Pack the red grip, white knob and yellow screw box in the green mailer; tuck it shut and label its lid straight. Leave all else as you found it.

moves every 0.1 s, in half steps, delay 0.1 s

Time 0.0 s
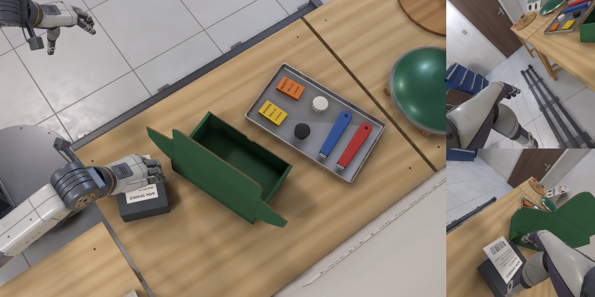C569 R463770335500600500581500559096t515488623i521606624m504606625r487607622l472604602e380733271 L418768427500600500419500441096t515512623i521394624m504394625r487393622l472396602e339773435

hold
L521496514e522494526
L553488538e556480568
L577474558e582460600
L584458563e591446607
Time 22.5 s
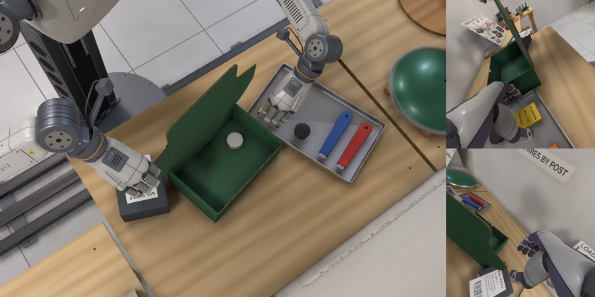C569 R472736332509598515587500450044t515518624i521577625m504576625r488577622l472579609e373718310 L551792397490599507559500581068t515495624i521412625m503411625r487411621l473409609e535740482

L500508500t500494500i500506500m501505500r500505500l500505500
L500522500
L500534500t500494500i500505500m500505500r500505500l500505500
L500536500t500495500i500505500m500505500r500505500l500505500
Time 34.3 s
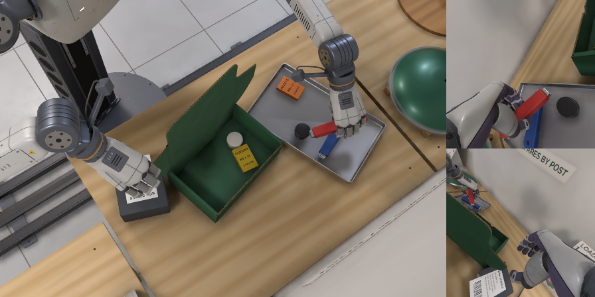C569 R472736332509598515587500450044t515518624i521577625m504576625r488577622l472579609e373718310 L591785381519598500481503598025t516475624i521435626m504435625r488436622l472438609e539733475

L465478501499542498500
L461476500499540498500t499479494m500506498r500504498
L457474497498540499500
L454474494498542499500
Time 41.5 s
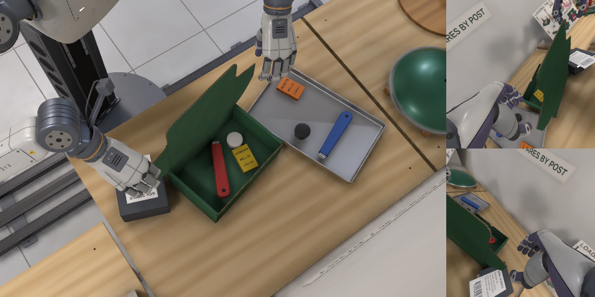C569 R472736332509598515586500449044t515518624i521577625m504576625r488577622l472579609e373718310 L536740399489599499476498597047t515484624i521422626m504422626r488422622l473420610e543716502

R515514514 L491500512497458505500
R528528526 L491508512497458503500
R530542527 L494524509497462503500
R521548516 L496534507495466503500
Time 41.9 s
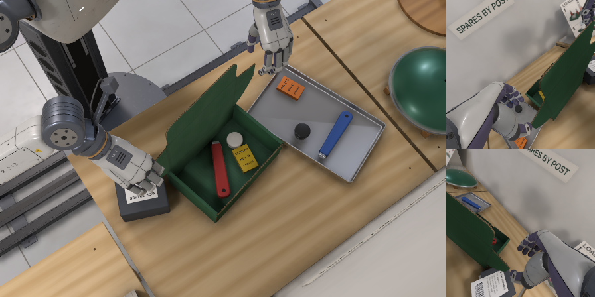C569 R474738334509598515586500449044t515518624i521577625m504576625r488577622l472579609e377722310 L534740401487599493449499586047t515484624i521422626m504422626r488422622l473420610e542717504

R507536506 L497528505497478503500
hold
R498500499500498500500
hold
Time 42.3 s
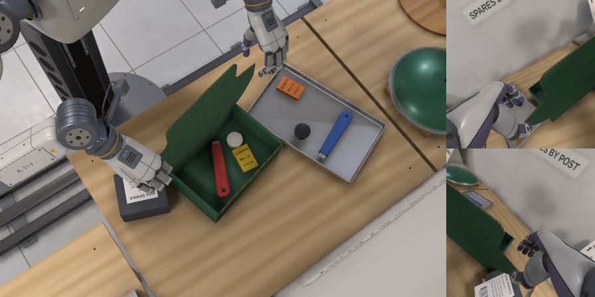C569 R477745336509598515586500449044t515518624i521577625m504576625r488577622l472579609e379726311 L533745402486598489436500577047t515484624i521422626m504422626r488422622l473420610e541720505

hold
hold
R495512503t500505500i500495500m500495500r500495500l500495500 L495512503t500495500i500505500m500505500r500505500l500503500
R490522508499500498500 L490524508499500498500
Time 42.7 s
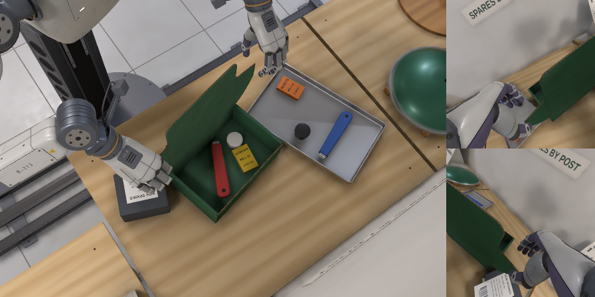C569 R477745336509598515587500450044t515518624i521577625m504576625r488577622l472579609e379726311 L533745402486598489436500577047t515484624i521422626m504422626r488422622l473420610e541720505

R490534508i500495500m500495500r500495500l500495500 L490534508t500495500i500506500m500505500r500505500l500503500
R495534505t500504500i500496500m500495500r500495500l500495500 L492536506t500496500i500506500m500505500r500505500l500503500
R498534501i500496500m500495500r500495500l500495500 L498534501t500496500i500506500m500505500r500505500l500503500
R500530500t500504500i500496500m500495500r500494500l500495500 L500530500t500496500i500506500m500505500r500505500l500504500
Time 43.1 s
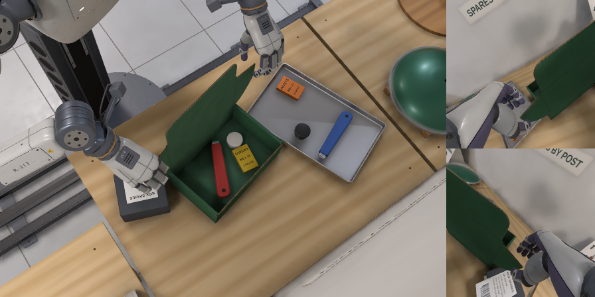C569 R475750337510598514587499450032t515523624i521571625m504570625r488571622l472572609e375727312 L532750403487598488436501577035t515479624i521429626m504428626r488428622l473423610e539722507

R500522500t500504500i500496500m500495500r500494500l500495500 L500520500t500496500i500506500m500506500r500505500l500504500
R500514500t500504500i500496500m500495500r500494500l500495500 L500512500t500495500i500506500m500506500r500505500l500504500
Rt500504500i500495500m500495500r500494500l500495500 L500504500t500495500i500506500m500506500r500505500l500504500
Rt500504500i500495500m500495500r500494500l500495500 L500502500t500495500i500506500m500506500r500505500l500505500
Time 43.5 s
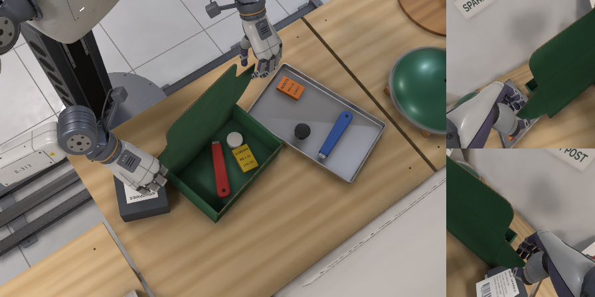C569 R475754337510598514587499450022t515527624i521565625m504563625r488563622l472566609e373728314 L532755403487598488436501577023t515474625i521437626m504435626r488434622l473428610e538724508

Rt499504500i500495500m500495500r500494500l500495500 Lt500495500i500506500m500506500r500505500l500505500
Rt499504500i500495500m500495500r500494500l500494500 Lt500495500i500506500m500506500r500505500l500506500
Rt500505500i500495500m500495500r500494500l500494500 Lt500495500i500507500m500506500r500505500l500506500
Rt500505500i500495500m500495500r500495500l500494500 Lt500495500i500501500m500506500r500505500l500506500
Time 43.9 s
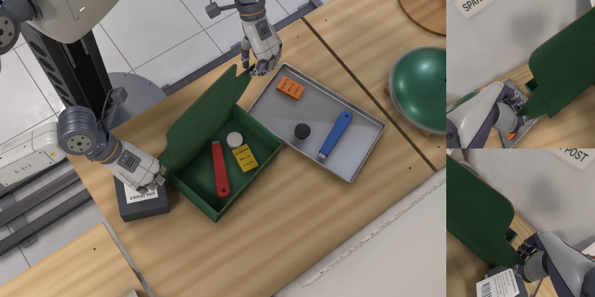C569 R475755337510598514587499450011t515532624i521559625m504557625r488556622l472559609e373728314 L532755403487598488436501577009t515467625i521444626m504443626r488441622l472435610e538724508

Rt500505500i500495500m500495500 Lt499495500i500500499m500505500r500505500l500506500
Rt500505500i500495500 Lt499495500i500499499r500505500l500506500
Rt500505500 Lt500493498i500508498m500502499r500508500l500511500
Rt501506498i500496499m500498499r500496500l500496500 Lt502483493i499513495m500503497
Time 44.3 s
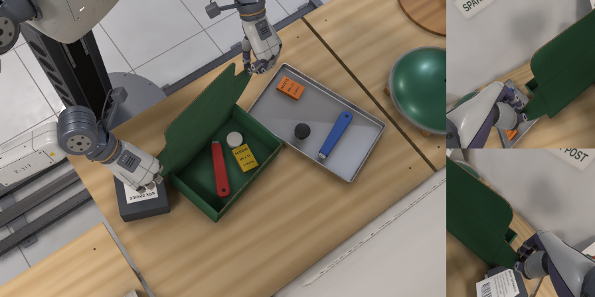C569 R475755337510598514587499450001t515537625i521554626m504552626r488551622l472553609e373728314 L532755403487598488436501577000t515464625i521447626m504449626r488447622l472442610e538724508

Rt502517493i499491496m500496497 Lt503474488i498518493m501506496
Rt503526488i499486493m501493496 Lt503473487i497519492m501506496
Rt503527487i499485493m501492496 Li498520491m501507496
R502500499500498500500i498484493m501491496 L500500500500504500500t503474488
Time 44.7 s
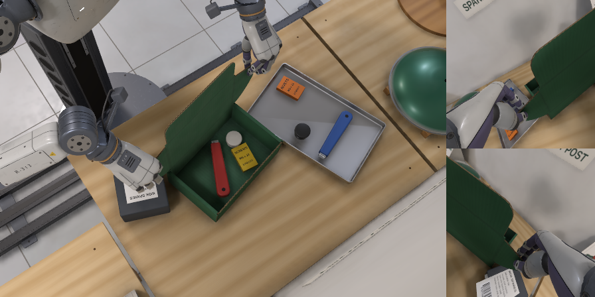C569 R475755337510598514587499450000t516540624i521554626m504551625r488547622l472550609e373728314 L532755403487598488436501577000t515461624i521448626m505449625r488453622l472451610e538724508

R508500494500486500500 L506500493500516500500m500507497
R517500490499472502500t502525488m500490495 L514500485500530500500e509482498
R522498487499464502500i503484493 L518498480500538500500
R526498488500460500500 L518498478500540500500
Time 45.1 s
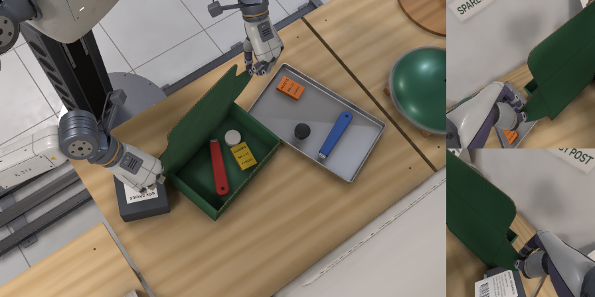C569 R477755336508599515591499458000t516541624i516553625m505551625r488547622l472549609e373727313 L533755402486599490444501583000t515461624i520448626m504450625r488453622l472451610e538723508

R525498490501460498500 L513498474500538500500
R526498495501460498500 L509498473500540500500
R528496497501460498500i494486493m500493496 L505498472500540500500
R529498501500460500500 L503498472500540500500
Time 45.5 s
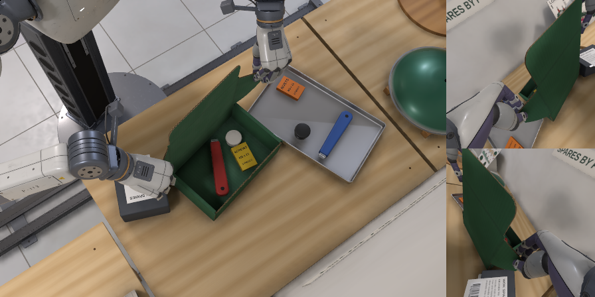C569 R481755334504599516599499483000t518539624i526552625m505550625r488547622l472549609e377726311 L536755398484599494467500594000t515461624i520449626m504450625r488453622l472451610e540720505

R530498504500460500500 L500500469500540500500
R530500506502460501500 L498500470500540500500
R527498507502462501500 L496498470499540502500
R526498511500462500500 L493498471499540502500t505473488i499517493
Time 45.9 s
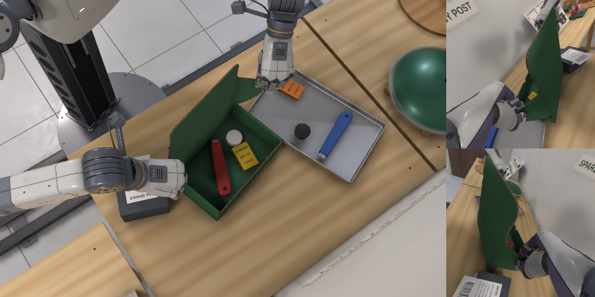C569 R486754334499599516600499509000t514540624i517552625m504551625r487547622l472549609e384728310 L537754393484599499493500600000t514462624i520450626m504449625r488453622l472451610e543721499

R526500513500460500500 L493498473500540500500
R525500515500460500500 L490500475498540499500
R523500514503460497500 L488500476496540501500t506472487i497513494m500510495
R520500518505460491500 L486500476491540504500
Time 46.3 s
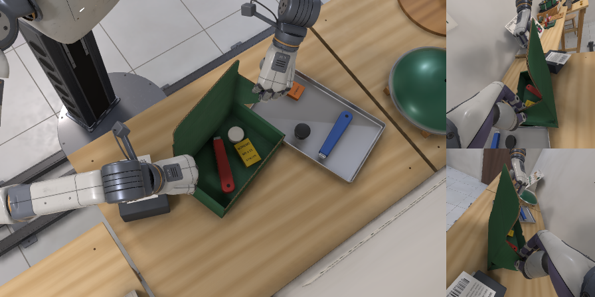C569 R491754335495599516594499535000t514540624i517552625m504551625r487547622l472549609e394731310 L536754388484599503520501598000t513462624i523452625m504448626r488453622l472451610e544722490

R520502520507460488500 L485500477488540505500
R518500519507464488500 L484500481488536505500t508471487i498510496
R511500513506476493500 L489500487491524504500
hold
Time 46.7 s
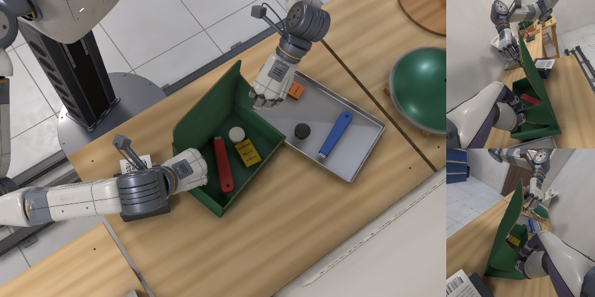C569 R495754338497598518581492558000t514540624i517552624m504551626r487548622l472549609e401734311 L534754384482598501545508589000t512463624i522454624m503448626r488453622l472451610e544724483

R501500504 Lt510470486
hold
hold
R508500508500500500500 L498500499495512505500
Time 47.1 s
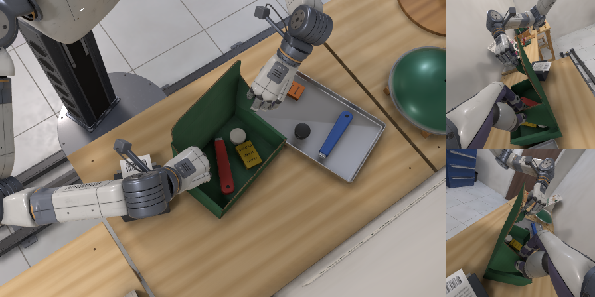C569 R495754339497598519578490562000t514540624i517552624m504552626r487548622l472549609e402734311 L533754383481598499549510587000t512463624i524454624m503447626r488453622l472451610e544725481

R514500516501498498500i503486494m501490495r500499499 L498502499492522506500t511470486i496510495m502511493
R521502516505492495500 L503504497492520508500
R523506508513484491500i501488495m500489494 L510508492493508511500
R531516494522484487500i498492497m500487493 L525518484491500518500t510471486i494513494m502512494
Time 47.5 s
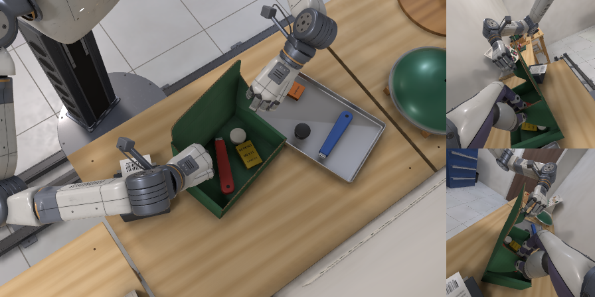C569 R497754341498598520577488563000t514539624i522550624m505553626r487547622l472549609e404735312 L533754383478598497557515581000t514463624i526453625m503447626r488453622l472451610e543726479

R536526481530486487500 L535528476487498524500e490522477
R539536471532494488500 L543540472485498527500e486526467
R537544469532498488500t507525489i499490496 L543546472484496529500t511471486i500514494
R534548468530502487500 L538552475483496531500
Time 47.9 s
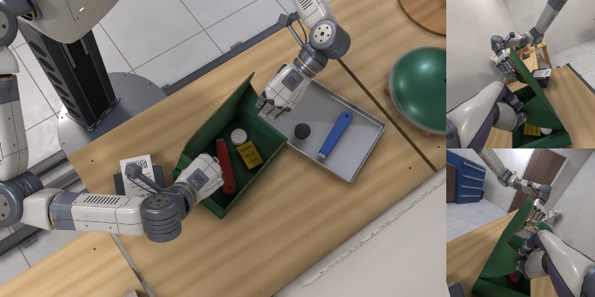C569 R504758338504593537569471567000t512540623i521551625m504554627r487547621l472549609e410740316 L539758379465593490554529579000t514463624i518451625m502448626r488453622l472451610e542729475

R529552470530502489500m501484491 L533556478484494529500
R526556474524504496500 L528562481489496524500t507470486i503515494m502509494
R524558480515502504500i499487495 L523564483497496518500
R521560485510502509500 L517566484505498514500t504470487i503518493
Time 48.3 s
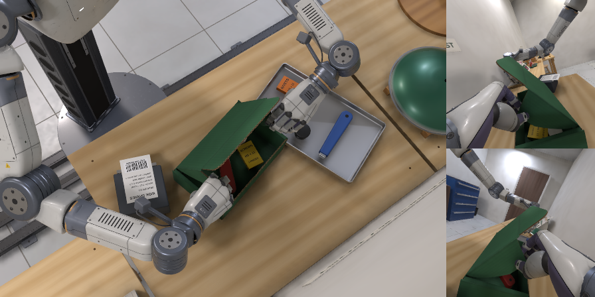C569 R510767333510584554567454558000t513541623i521553626m500554627r488546621l472549609e417745320 L546767374449584481546545577001t518464624i516447626m502449626r488453622l472451610e538734465

R516558488508502508500i499486494r500502501 L511564489506498510500
R508540494 L506546493504498507500t499470487i502519492
R502520499502502501500
Rt503523489i499487494 Lt495471487
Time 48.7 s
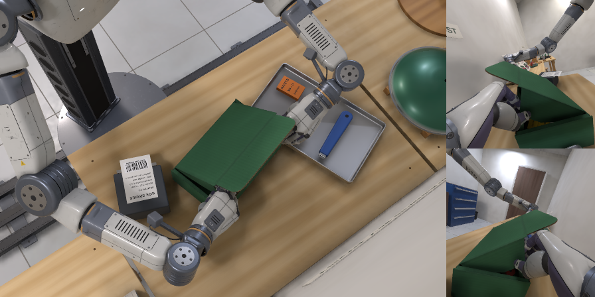C569 R513776330505581559570455556000t516541623i521553625m501555628r488547622l472549609e424745323 L548777371443581484542545579001t523464624i520447626m503449625r488453622l472451610e535734453

hold
R500502500t503523490i499488495m505483490 Lt494470487m502509495
L501506504t496484495i500510497m501505498
L504506509t501500500i500499500m499500500
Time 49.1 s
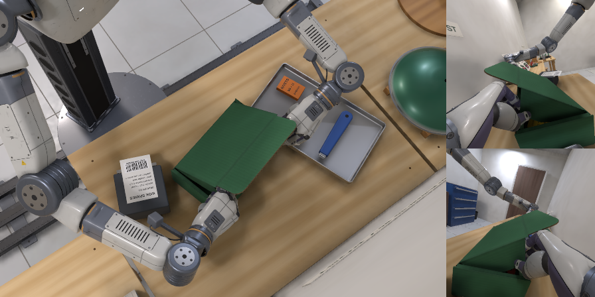C569 R513777330505581558570456556000t515541623i522552625m500555628r488547622l472549609e424745323 L548777371443581485542545579001t523464624i520447626m503449625r488453622l472451610e535733453

Rm505482489 L507506512t500502500i500497501m499498500r500498500l500498500
L508504515t500504499i499496500m500496499r500495500l499496500
L507504514t498509499i499485500m500488500r499480502l500487500
Rt501522491m502481488 L507502512t494515499i500480498m501486500r500480500l499479501
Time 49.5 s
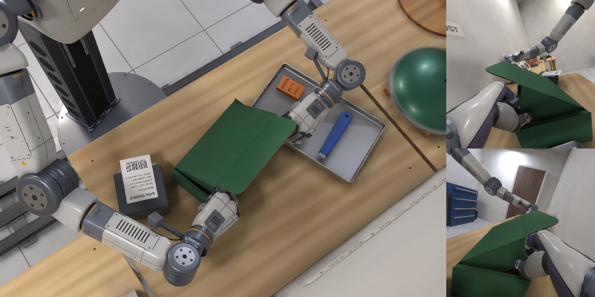C569 R513777330505581558570456556000t516541623i523553625m503555628r488547622l472549609e424745323 L550778373443581484542545579007t523468625i520445627m502447625r488451622l472450610e535734454

L514492502t493511500i501484498m501487501r500485500l500484500
L533474486t495502500i502495498r501493499l501493499
L545462479t497497500i501502499l501496499
L541464492503492497500t499496500i501504500
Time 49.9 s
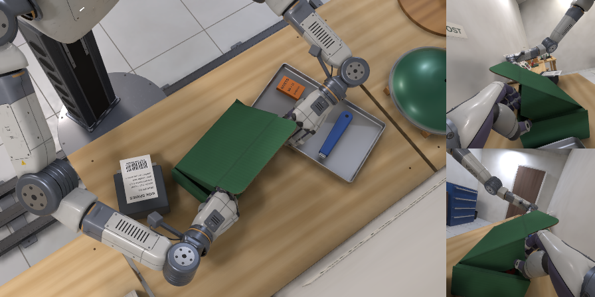C569 R513777330505581558570456556000t516541624i523553625m504555627r488547622l472549609e424745323 L553776373443580483541546579035t516480624i520427625m503432625r487431622l472431610e536731451

L531476515503482495500
L526484534504476493500e524532612
L519486538506470491500
R501502502 L507486537509464490500
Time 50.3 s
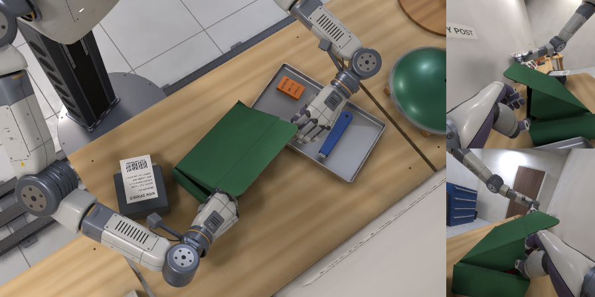C569 R513777330505581558570455555000t516541624i523553625m505554627r488547622l472549609e424745323 L560771374447582480535543583030t516476624i521431625m503431626r488430622l472428609e538729456

L495486534509460490500
L491484535509460490500
L483480533511462489500
Rm501481487 L475472531514464487500
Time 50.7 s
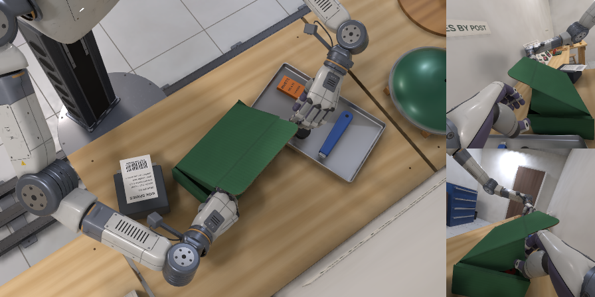C569 R513777330506581558570455555000t516541624i523553625m505554627r488547622l472549609e424745323 L561768381459587473515535592030t516476624i521431625m503431626r488430622l472428609e540733481

L458454524513468483500
L438436516513476481500
L416434498511488480500
L397442481509498482500e515460506
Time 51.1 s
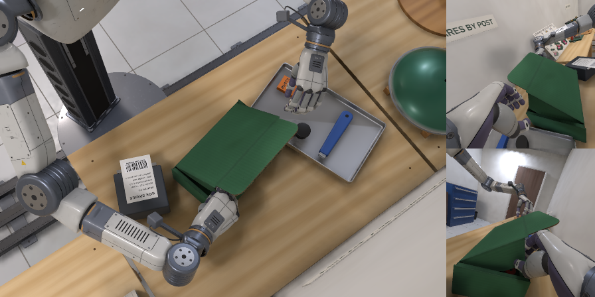C569 R513777330505581558570455555000t516541624i523553625m503554627r488547622l472549609e424745323 L554760386475593474498526597030t516476624i521431625m503431626r488430622l472428609e540727498

Rt502521491m502480487 L389472466506500487500
L389500458504498493500
L395532458503492497500
L411546462502490499500
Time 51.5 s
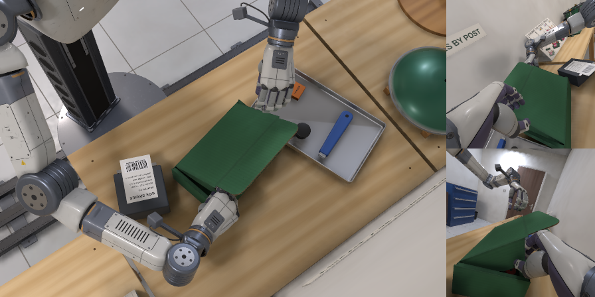C569 R513777330505581558570455555000t516541624i523553625m504554627r488547622l472549609e424745323 L534754381486597478498522598030t516476624i521431625m503431626r488430622l472428609e542723497

L442538476500492500500
L476518489
hold
hold
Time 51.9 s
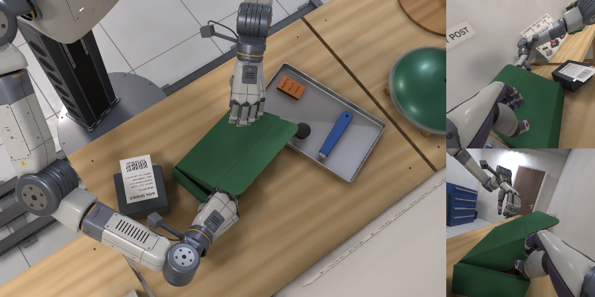C569 R513777330505581558570455556000t516541624i523553625m504554627r488547622l472549609e424745323 L522760376487597478493521598030t516476624i521431625m503431626r488430622l472428609e540729491

hold
hold
R499502498t501517493i498490496m501483489 L507502496500504500500
R497502495t500507498i499496499m500493497 L512502495500506500500
R495502495t500499500i500501500m500501500r500501500l500501500 L512504493
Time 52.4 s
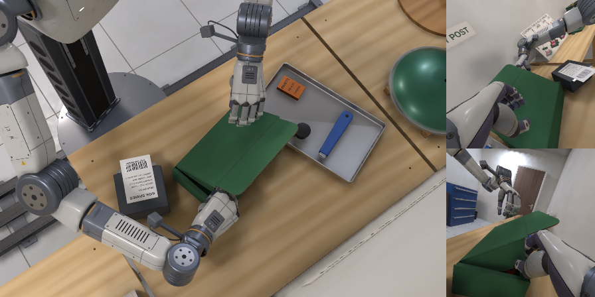C569 R513777330505581558570455555000t516541624i523553625m504554627r488547622l472549609e424745323 L522760376487597478494521598030t516476624i521431625m503431626r488430622l472428609e540729491

R494502492t500497500i500503500m500503500r500503500l500503500 L507504496
R494502492t500495500i501504500m501505500r500505500l499505500 L505504497
R498496491t500484500i501515499m501514499r499524502l500518500 L503504497
R516478477t499481500i499518499m500513499r500521501l500518500 L505504497
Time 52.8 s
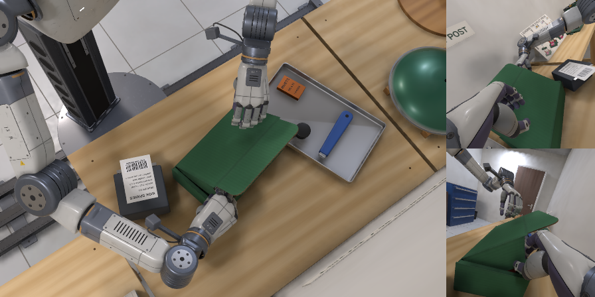C569 R512777329506581558570455555005t516537624i523557626m504557627r488550622l472552609e424745323 L524761375487597479496521598030t516476624i521431625m503431626r488430622l472428609e541729490

R530458458501502498500t499483499i498511499m500510498r500514499l500513500 L505506497
R510462430499510496500t500496500i498503500m499504499r501504498l500508500 L507508496l500499500
R475478417500520492500t500503501r500501499 L508512492
R445498425499530487500t500505501 L511518489
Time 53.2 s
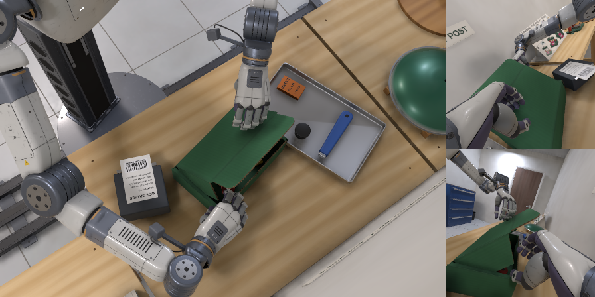C569 R515771322508581558571454554038t515518624i521572625m504571625r487570622l472570610e428740321 L525762375487597478496521598030t516476624i521431625m503431626r488430622l474428609e541729490

R434506453500534484500e382532493 L514524485r499500500l499500500
R426510489498536483500m500499500 L519532484l499499500
R423508519496536482500 L521538483l499500500
R423506554496534484500 L518536486
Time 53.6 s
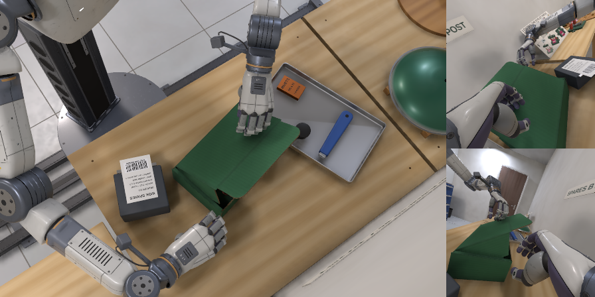C569 R504772311528579554576447538033t515523625i521571625m504571625r487571621l472573610e408745319 L527766372487597479496521598030t516476624i521431625m503431626r488431621l473428609e540731488

R423504579496530484500 L513528491
R431502597497526487500 L505512497r500498500
R439502606497524487500e371504563 L497496503
R450506611497522489500e389498566 L487476511494496500500
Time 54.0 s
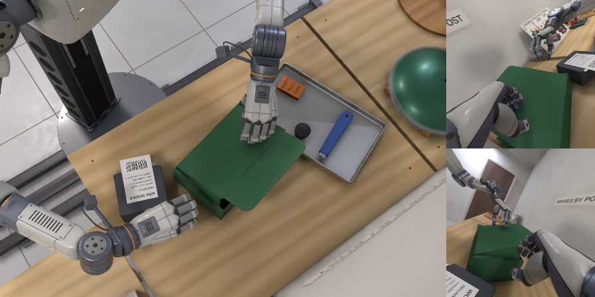C569 R490772324547577543577440523032t515523625i521571625m504570625r487571621l472573610e377750329 L530771370487597479496521598030t516476624i521431625m503431626r488431621l472428609e540732486

R456510612496520491500 L477462517486492498500
R465514615494520490500 L467456524480488499500r499499501
R475518616495522488500 L461458529476488498500
R488526615495522488500 L458464532476488498500r500500501
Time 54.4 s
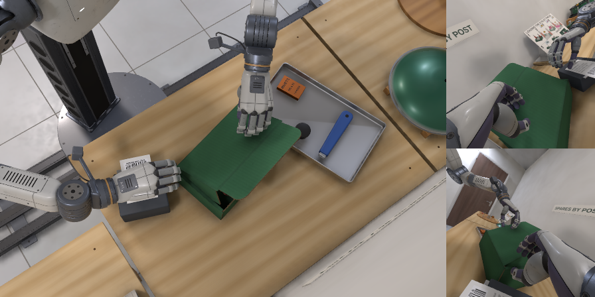C569 R482774345558575533575436514032t515523625i521571625m504570625r487571621l472573610e358750342 L526765373489595471492529595030t516476624i521431625m503431626r487429621l472428609e538733492

R501534614494524490500 L456470534476488498500r501501500
R517542608492524490500 L453476535476486496500
R531548599490526489500 L452478531478486496500
R546558593490526489500 L459462508481482493500
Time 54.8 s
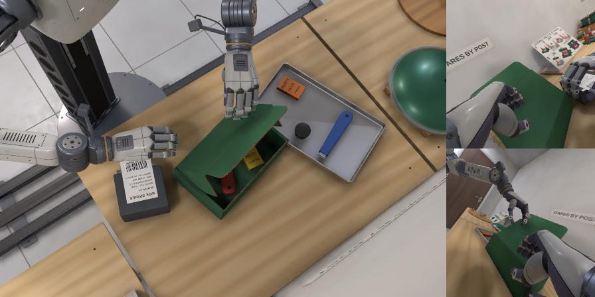C569 R482779366567571520572431505032t515523625i521571625m504570625r487571621l472573610e351755359 L518758379494589455485544588030t516476624i521431625m503431626r488430622l472428609e531739503

R556562583490524489500 L468442481486478492500e471552461
R564564569492522492500 L473428462488476491500e479552424
R569564553491522494500 L478432457490478489500
R567552536493518494500 L485454471494484492500
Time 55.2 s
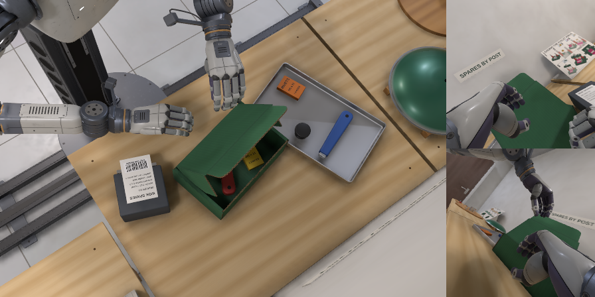C569 R492791382574567503567426498032t515523625i521571625m504570625r487571621l472573610e360764371 L511748377505583445476554580030t516476624i521431625m503431626r488430622l472428609e525749499

R558536522493512494500
R536518505497506497500
R515508500
hold
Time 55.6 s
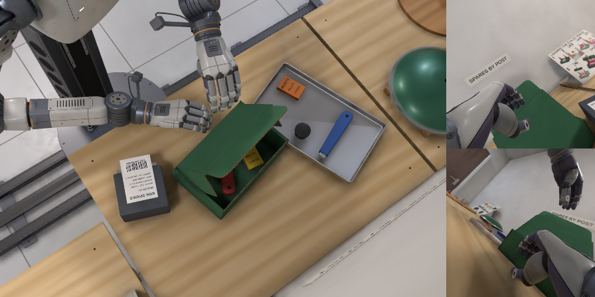C569 R504798387577564493564423495032t515523625i521571625m504570625r487571621l472573610e372770375 L509742374512582443472557577030t516476624i521431625m503431626r488430622l472428609e523753490

L498500499
hold
hold
Li500499500
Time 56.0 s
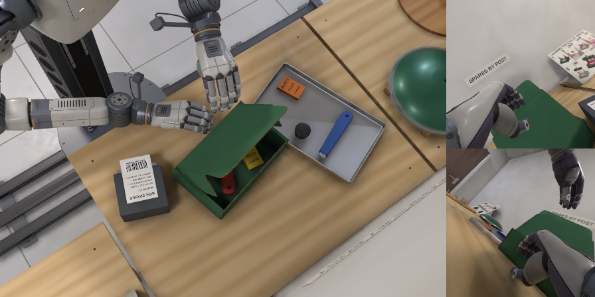C569 R504799387577564494564423494032t515523625i521571625m504570625r487571621l472573610e372770375 L509742373512582443472557577030t516476624i521431625m503431626r488430622l472428609e523753491

Lt499507501i500490500m500496500
Lt498526501i500471498m500479500r499489500l500496500
Lt500546493i500454490m500460495r499471498l499484499
Lt500548484i500457486m501454488r500452489l495463489
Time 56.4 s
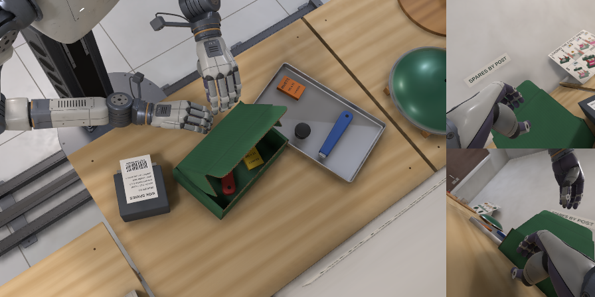C569 R504799387576564494564423494032t515523625i521571625m504570625r487571621l472573610e372770375 L509742373512582443472557577049t514485625i521419626m503424626r488427622l472427609e523753491

Lt500535482i500469484m501463485r501457486l497455477
Lt497517487i500484489r501473488l499470481
Lt501506494m500489492r500487492l502487488
Lt501502497i500498498m500495496r500493495l501494493
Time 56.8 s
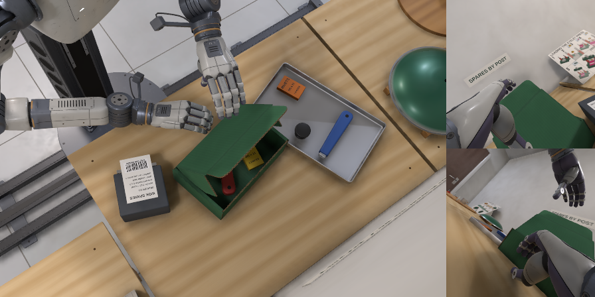C569 R504799387576564494564423494032t515523625i521571625m504570625r487571621l472573610e372770375 L509742373512582443472557577096t514535609i521372609m504375612r488376610l469381591e523753491

L503500497500498500500
R505500497 L515506481501486502500
R510500492 L529512462501470502500r500499499
R513500489500502500500 L536516450503462503500
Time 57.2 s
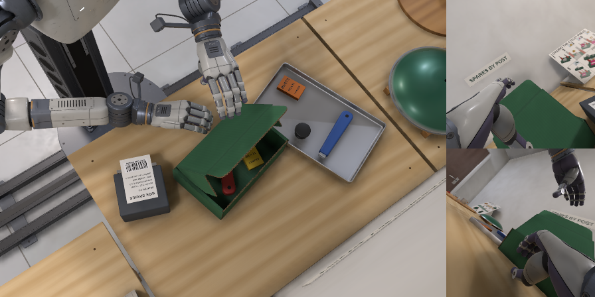C569 R504799387576564494564423495032t515523625i521571625m504570625r487571621l472573610e372770375 L511742372513582444469557576096t515537606i521371607m504370608r488370605l469375584e522754489

R511500489 L539516448504460501500
L539516446504460501500
L539516446502460501500
L533518445502462501500e466510417
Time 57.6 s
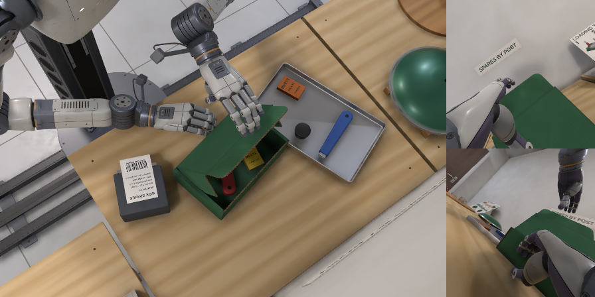C569 R506799385576564493564423494032t515523625i521571625m504570625r487571621l472573610e374771376 L518746363525583451450555567096t515537606i521371607m504370608r488369604l469375584e515761473

L526522451504466501500e472504428
L515536467504478501500e478504459
Rl500500499 L511548482505490503500
L515556490508498510500
